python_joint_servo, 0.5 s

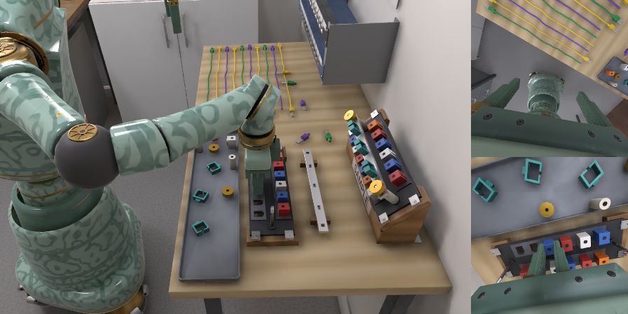R joints 102 68 -92 91 121 -104 71, 533 -435 45, 1 0 -100, 28 96 0, 16. L joints 136 21 -99 101 -94 106 -136, 457 48 227, 0 0 -100, 0 -100 0, 110. Torso joints 204. Camera 360 -968 625, 18 72 -67, 96 -27 -4
right.servo_j([1.781, 1.182, -1.598, 1.582, 2.114, -1.809, 1.247])
right.gripper.move(0.016)
left.servo_j([2.377, 0.360, -1.728, 1.769, -1.640, 1.844, -2.369])
left.gripper.move(0.110)
torso.move(0.204)

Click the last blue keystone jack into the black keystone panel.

right.servo_j([1.779, 1.181, -1.597, 1.578, 2.114, -1.809, 1.245])
right.gripper.move(0.031)
left.servo_j([2.376, 0.360, -1.729, 1.769, -1.640, 1.842, -2.369])
